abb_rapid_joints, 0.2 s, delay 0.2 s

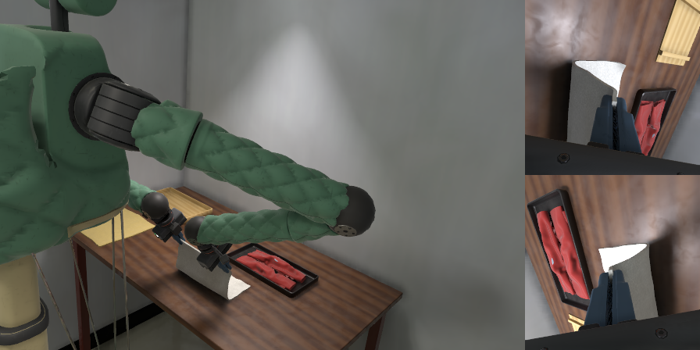R joints 67 49 -125 133 4 -80 19, 474 -196 139, 56 -5 -82, -83 -5 -56, 3. L joints 33 37 -88 128 0 -93 -2, 473 44 138, 56 4 -83, 83 -1 56, 3. Torso joints 935. Base. Camera -443 -1088 957, 71 60 -35, 67 -74 9
T_ROB_R: MoveAbsJ [66.5,48.8,-125.5,133.0,4.5,-80.0,18.6], vmax, fine, tool0;
T_ROB_R: g_MoveTo 2.8;
T_ROB_L: MoveAbsJ [33.3,36.8,-87.7,128.1,0.2,-93.3,-2.5], vmax, fine, tool0;
T_ROB_L: g_MoveTo 2.7;
Set_torso [935.0];
Set_base [0.0,0.0,0.0];

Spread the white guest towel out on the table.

T_ROB_R: MoveAbsJ [58.6,48.9,-124.8,131.4,-6.3,-82.4,20.3], vmax, fine, tool0;
T_ROB_R: g_MoveTo 0.0;
T_ROB_L: MoveAbsJ [29.8,36.6,-91.8,126.4,-9.7,-92.1,0.4], vmax, fine, tool0;
T_ROB_L: g_MoveTo 1.5;
